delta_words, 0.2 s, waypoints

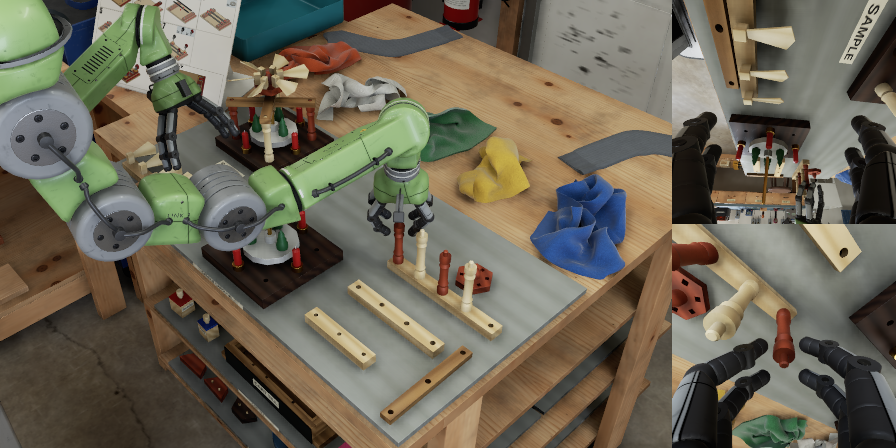R 92 914 1094, 2 97 26, -100 0 8, 30, tips 18 -23 147, 18 23 147, -18 23 147, -18 -23 147. L -287 877 1290, 37 87 -33, 67 0 74, 126, tips 18 74 147, 18 -74 147, -18 -74 147, -18 74 147. Base. Camera 1885, -2 64 77, 100 2 0

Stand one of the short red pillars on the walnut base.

R down 2t500499500i500500500m500500500r500500500 L right 0t500500500r500500500 B500500500
